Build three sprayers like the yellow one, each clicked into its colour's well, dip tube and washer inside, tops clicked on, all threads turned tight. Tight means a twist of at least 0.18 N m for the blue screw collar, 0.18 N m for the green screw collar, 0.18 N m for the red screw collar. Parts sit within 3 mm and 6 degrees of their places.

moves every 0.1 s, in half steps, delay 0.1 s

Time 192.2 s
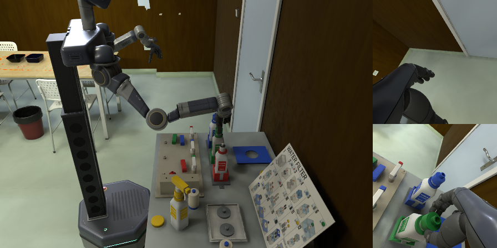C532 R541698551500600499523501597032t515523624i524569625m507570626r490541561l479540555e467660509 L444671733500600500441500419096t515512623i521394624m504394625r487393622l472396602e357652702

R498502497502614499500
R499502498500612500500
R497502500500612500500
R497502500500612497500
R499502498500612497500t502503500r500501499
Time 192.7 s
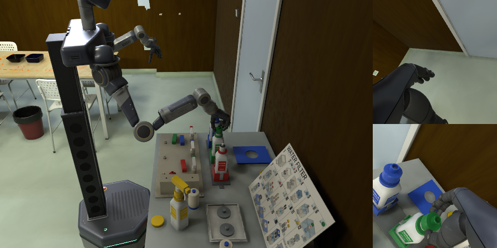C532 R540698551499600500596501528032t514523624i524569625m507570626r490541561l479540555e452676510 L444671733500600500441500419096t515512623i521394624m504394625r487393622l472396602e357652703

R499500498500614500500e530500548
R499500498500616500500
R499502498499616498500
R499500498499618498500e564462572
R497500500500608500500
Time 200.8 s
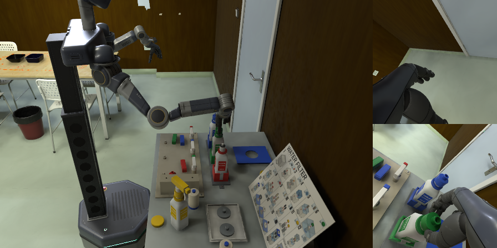C532 R540699551500600499516501599031t514523624i524569626m507569625r490541561l478540555e467660508 L444671733500600500441500419096t515512623i521394624m504394625r487393622l472396602e357652702

R498504497502610499500
R498504497500608497500
R498502497499606498500e468538521
R498502497500608500500
R498502497500610500500
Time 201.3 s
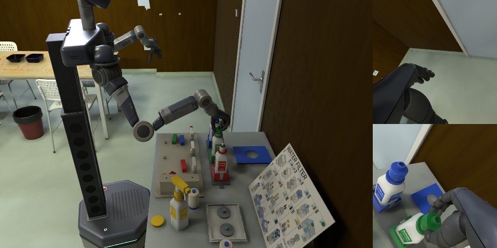C532 R540699551500600500592500539031t514523624i524569626m507569625r490541561l478540555e451675508 L444671733500600500441500419096t515512623i521394624m504394625r487393622l472396602e357652702

R496502498500612500500
R499502498500616500500e545490556
R499502498499618498500
R498502497499618498500
R496502498500608500500t502506499i500495499m499498500e560458573
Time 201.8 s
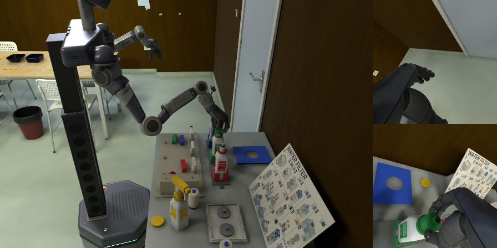C532 R541699551500600500579500439031t515523624i524569626m507569625r490541561l478540555e459675523 L444671733500600500441500419096t515512623i521394624m504394625r487393622l472396602e357652703

R497500500500584500500
R497500500498558501500t501503500i500497499m500499500
R497500500500532500500t500501500i499500500m501500500
R497500500500506500500t500498500i499501500m501501500
R498498497500476500500t500497500i499502500m500502500
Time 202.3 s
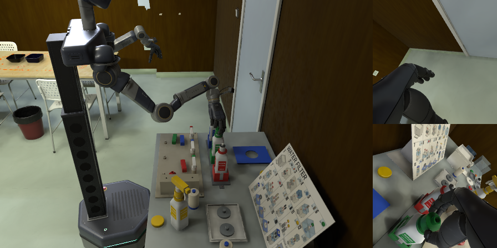C532 R541699551500600500523500403032t515523625i525569626m507570625r490541561l478540555e470667536 L444671733500600500441500419096t515512623i521394624m504394625r487393622l472396602e357652702

R498498497500446500500t500496500i500503500m500503500
R499498498500418500500t500495500i500507500m500505500r500500501l500500501e459534441
R498496497500398500500t500498500r500500502l500500502
R498498497500392500500i500503499r500499504
R498498497500392500500i500500499r500499503l500500502e447522437
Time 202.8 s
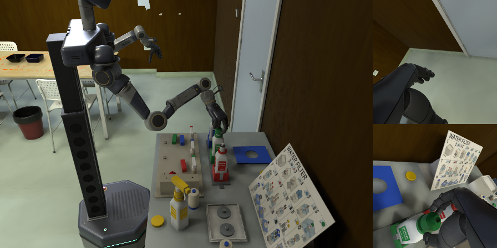C532 R540699551500600500572500431043t514518624i524576626m507575626r490541562l478540556e461674525 L444671733500600500441500419096t515512623i521394624m504394625r487393622l472396602e357652702

R499498498500390500500i500499499r500500502
R499500498500390500500r500500502
R499500498500390500500m499500500l500499501
R499498496500400500500t501505500i500495500m499494500l501499502
R501496494503422500500e514470468
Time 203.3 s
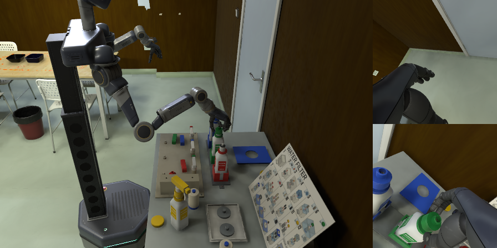C532 R540699551500600499596500526043t514518624i524576625m507576626r490540566l478540558e451676510 L444671733500600500441500419096t515512623i521394624m504394625r487393622l472396602e357652703

R500498497503448500500t500505500m500494500
R499500498500476500500t500504500i500496500m500494500
R497502500500494500500t500499500i500496500m500499500
R497504500i500498500
R496504498501508502500t500505499m500497499r500500499l500500499
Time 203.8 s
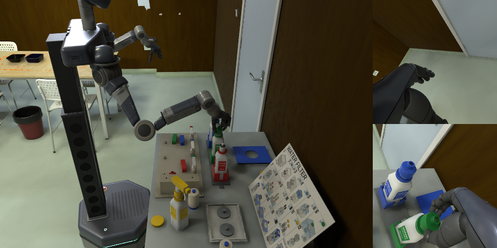C532 R541699551501600499578500563032t515522625i524570625m506569626r490540566l479539560e453672506 L444671733500600500441500419096t515512623i521394624m504394625r487393622l472396602e357652702

R498502497500524500500m500496499r500500497l500500497
R498502497500548500500
R497502500500576500500r500500497l500500497
R497500500500596500500r500501498
R499500498500602500500e514512539
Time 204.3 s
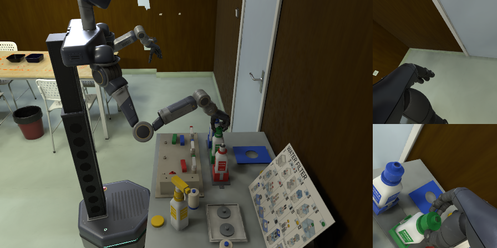C532 R540699551500600500595500532032t515523624i524570625m506570626r490540563l479539557e451676509 L444671733500600500441500419096t515512623i521394624m504394625r487393622l472396602e357652702

R499500498500594500500r499501498l500501499
R499500498499572498500
R499498498499548498500
R498498497500522500500
R498498497500506500500t503504499i499498499
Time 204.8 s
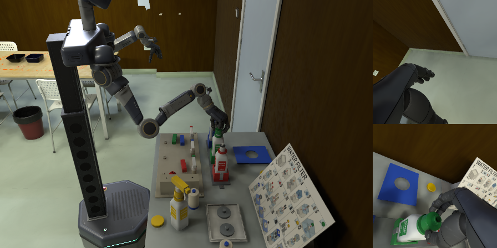C532 R540700551500600500592500460031t513523624i524570625m506569626r490541561l478540555e455677519 L444671733500600500441500419096t515512623i521394624m504394625r487393622l472396602e357652703

hold
hold
R498502501500502500500t503507499i499496499m500495498
R498504501500504500500t504517496i499491498m500490496
R497504500500506500500t505528491i498486496m500485494r500501499l501500499
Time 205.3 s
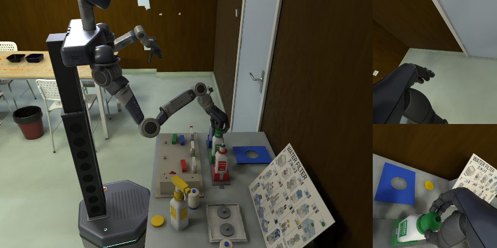C532 R540700551501600500590499457030t514524624i524570625m506568625r490541561l478540555e456677519 L444671733500600500441500419096t515512623i521394624m504394625r487393622l472396602e357652703

R497506500501508502500t506533488i498484495m499483493r500501498l500501498
R498506501501514502500r500501497
R497506500500518500500i498484496l500501498
R497506500500520500500r500501498l500500498
R497506500500522500500r500501498
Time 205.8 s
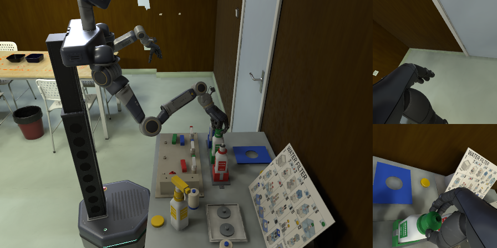C532 R540700551501600500585499447028t513525624i524569625m506568625r490542558l478542552e457677521 L444671733500600500441500419096t515512623i521394624m504394625r487393622l472396602e357652703

R497506500501522502500e514490509
R497506500501520502500
R497506500500520500500
R497506500500522500500
R497506500501522502500t510532488
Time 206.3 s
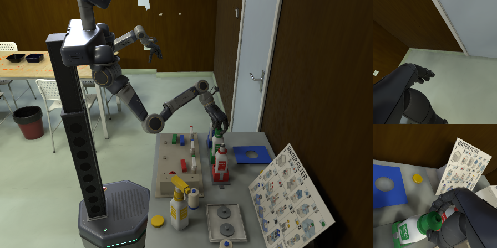C532 R541700551501600500573499432028t511525624i524568625m506568625r490543556l478541551e460675524 L444671733500600500441500419096t515512623i521394624m504394625r487393622l472396602e357652703

R496506498501520502500
R496506498500516503500t512532489m500482493
R496506498500512503500
R496506498501510502500
R496506498500508500500t513532488
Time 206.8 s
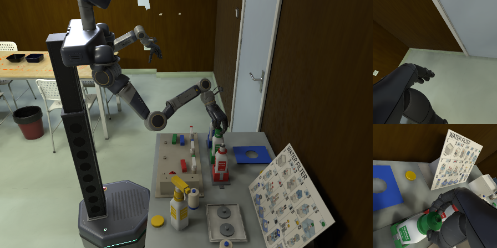C532 R541700551500600500563499423028t510525624i524568625m507569625r490543556l478541551e463673527 L444671733500600500441500419096t515512623i521394624m504394625r487393622l472396602e357652702

R497506500500508500500
R497506500501508502500t514532488
R496506498501506502500
Rt515533487
hold
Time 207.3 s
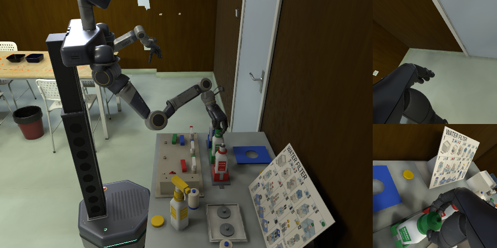C532 R540700551501600500560499420028t511525624i524568625m507569625r490543556l478541551e463673528 L444671733500600500441500419096t515512623i521394624m504394625r487393622l472396602e357652702

hold
R497500500t508517496i498492498m499490497
R499496498t499500500i500499500m500499500
R499496498t500498500i500501500m500501500
Rt501498500i500503500m500502500
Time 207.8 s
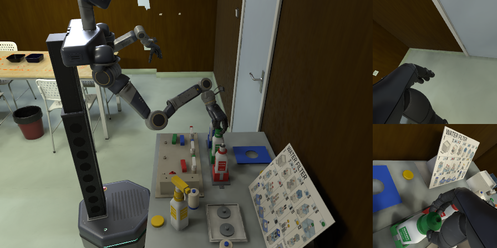C532 R541700551500600500560500420030t510524624i525568625m507570626r490543556l478541551e464673528 L444671733500600500441500419096t515512623i521394624m504394625r487393622l472396602e357652703

Rt501497500i500504500m500503500
Rt502494500i500506500m500505499r500499502l500500501
Rt503495500i499504500m499504499r500498504l501499504
Rt503498500i499501500m499502499r500499503l500499503
Rt503500500i499500500m499500500r500499506l501498505
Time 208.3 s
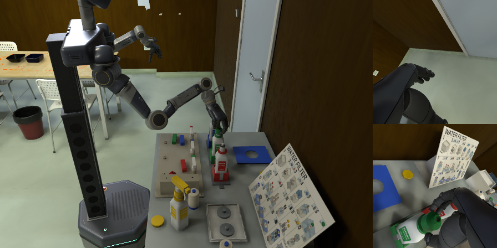C532 R540699551500600500559500419042t513518624i524575625m507575625r490541559l478541554e464672528 L444671733500600500441500419096t515512623i521394624m504394625r487393622l472396602e357652702

Rr500499505l500500503
Rr500499505l500501503
R498496497r500500502l501500502
Rr500500502l501499502
R499496498r500500501
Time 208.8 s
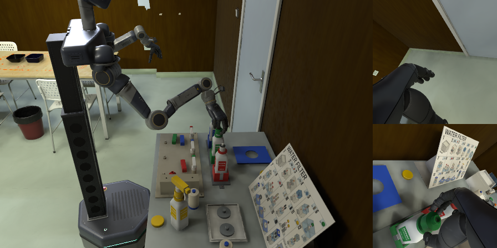C532 R540699551500600500559500419042t515518624i523575625m506575625r490540565l478540558e464672528 L444671733500600500441500419096t515512623i521394624m504394625r487393622l472396602e357652702

R499484498
R499464498
R496454498
R491456494500502500500
R479474488
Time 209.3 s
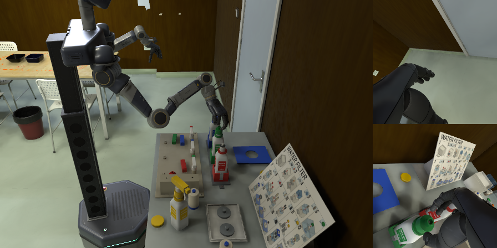C532 R540692551500600500559500419042t515518624i523575625m506575625r490540566l479539559e466670528 L444671733500600500441500419096t515512623i521394624m504394625r487393622l472396602e357652702

R462502475500502500500e479518478
R444528464500502500500e453536470
R427544454500504500500e432550470
R416552449500504500500
R414554449501504502500
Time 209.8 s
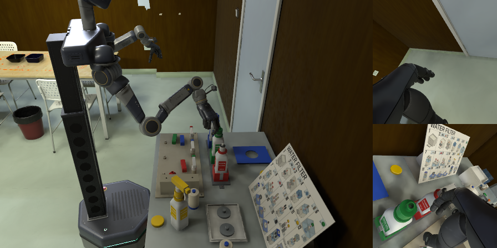C532 R526696542501600500557499418042t515518624i523575625m506575625r490540566l479539559e457677522 L444671733500600500441500419096t515512623i521394624m504394625r487393622l472396602e357652702

R415554448501504502500
R415554448500504500500
R416554449498504501500
R415554451498504501500
R415554451500504500500
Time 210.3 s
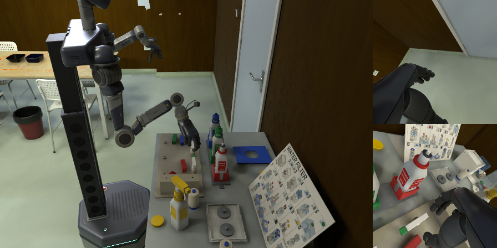C532 R504711528500600500554500416042t515518624i523575625m506575625r490540566l479539559e425692524 L444671733500600500441500419096t515512623i521394624m504394625r487393622l472396602e357652703

R416552449500504500500
R423554455500504500500
R433560462498504501500
R452560471e457474578
R474554482
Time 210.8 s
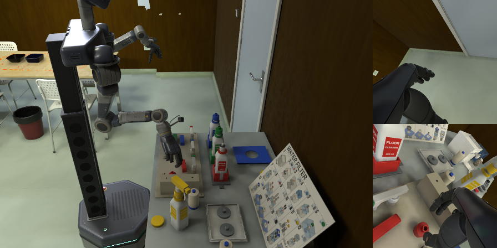C532 R483726516500600500551500414042t515518624i523575625m506575625r490540566l479539559e396691555 L443671733500600500441500419096t515512623i521394624m504394625r487393622l472396602e357652703

R490536493
R496516498
hold
hold
R500514500
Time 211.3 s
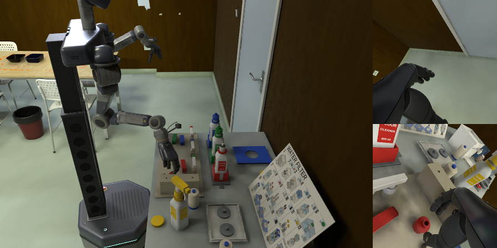C532 R481733515500600500551500414042t515518624i523575625m506575625r490540566l479539559e393689561 L444671733500600500441500419096t515512623i521394624m504394625r487393622l472396602e357652703

R502530499
R500540497
R499540498t500503500i500497500m500496500
R497534500t500504500i500496500
R499524498i500496500m500495500
